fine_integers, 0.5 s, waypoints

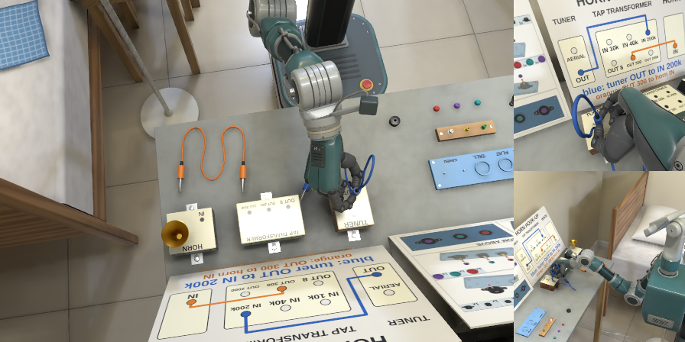R 637 -169 74, 39 56 -73, 80 -59 -2, 2, tips 16 34 107, 19 58 109, 7 45 63, -10 43 56, -22 41 51. Camera 784 -353 835, -28 1 -96, 16 99 -3
63710,-16932,7377,-23614,-11798,-9110,215,1615,3434,10656,1901,5781,10930,662,4517,6277,-1032,4259,5611,-2184,4150,5089

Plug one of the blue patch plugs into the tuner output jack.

63414,-16561,7762,-23627,-11790,-9085,36,1990,5535,9344,2266,3594,9322,664,4440,6326,-1069,4235,5577,-2142,4146,5082
